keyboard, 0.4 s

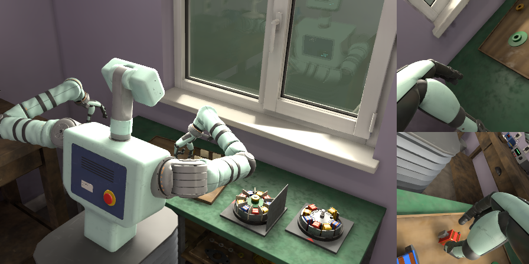R -49 893 1376, 0 100 -1, -97 0 -22, 20, tips 13 17 104, 13 62 105, 5 37 62. L -430 813 1551, 0 100 0, -58 0 -82, 81, tips 13 10 103, 18 -89 104, 3 -90 105. Base. Camera 1782, 1 49 87, 100 -1 0

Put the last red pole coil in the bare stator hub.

R> a40 f19 w24 q8 x1
